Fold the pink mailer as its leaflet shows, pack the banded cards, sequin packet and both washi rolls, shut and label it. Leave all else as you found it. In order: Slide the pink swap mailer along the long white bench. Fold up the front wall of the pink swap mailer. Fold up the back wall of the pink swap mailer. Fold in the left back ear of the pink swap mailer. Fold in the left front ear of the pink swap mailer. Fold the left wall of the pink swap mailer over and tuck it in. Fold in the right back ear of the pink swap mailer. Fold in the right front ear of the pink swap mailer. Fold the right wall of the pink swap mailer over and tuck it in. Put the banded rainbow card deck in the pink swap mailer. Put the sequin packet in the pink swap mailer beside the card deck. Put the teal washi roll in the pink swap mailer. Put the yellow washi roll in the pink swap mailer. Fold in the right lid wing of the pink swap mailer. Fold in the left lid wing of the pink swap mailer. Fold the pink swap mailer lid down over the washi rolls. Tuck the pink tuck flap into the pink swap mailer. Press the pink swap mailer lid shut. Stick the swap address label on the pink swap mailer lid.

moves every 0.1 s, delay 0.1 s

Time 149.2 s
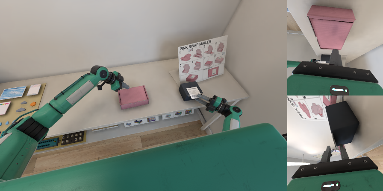C555 R589670370420508560502599489030e587654256 L473656380556581517478495597000e391615294 E488555

hold
R499499498501500500500
R499499499 L499500499
hold
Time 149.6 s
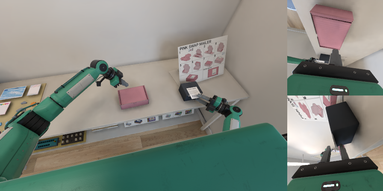C555 R589670369420508560502599490030e586654256 L473655381556582513477500597000e392614296 E488555

hold
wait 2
R500498498 L499500498
hold
hold
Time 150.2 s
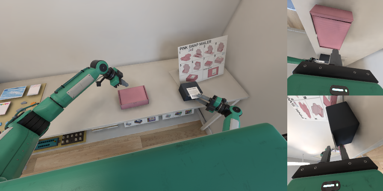C555 R589669369420508560502599490030e587654256 L473655381555582513477500597000e392614296 E488555

R499499499
hold
R499499499500500500470
hold
hold
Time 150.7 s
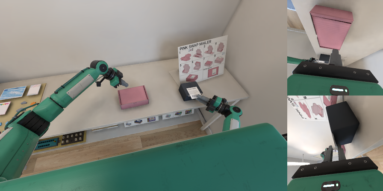C555 R589669369420508560502599490000e587654256 L473655381555582513477500597000e392614296 E488555

hold
hold
hold
R501488492
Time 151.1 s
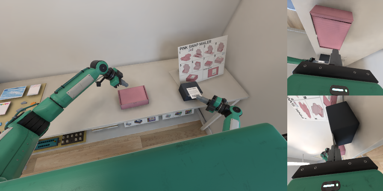C555 R589669369420508560502599490000e587654256 L473655381555582513477500597000e392614296 E488555

R501478486499500500500
R495471481497500499500
R484470484495500499500
R467480492
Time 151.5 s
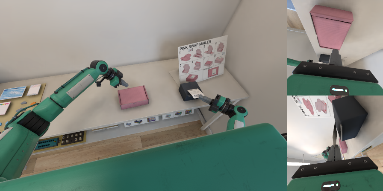C555 R585658363421512560503599485000e586654249 L473655381555582513477500597000e392614296 E488555

R453492500498499500500
R446499503e470506497
R446499503e468506498
R447499503500500500500e470504497
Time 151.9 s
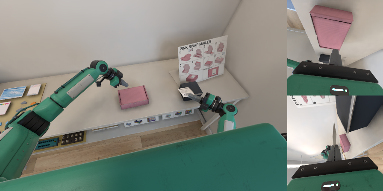C555 R565657364420513559503599484000e575656245 L473655381556582513477500597000e392614295 E488555

R447500503e471503498
R447500502499500499500e471502499
R447499502e471501500
R446499503499499500500e472500501
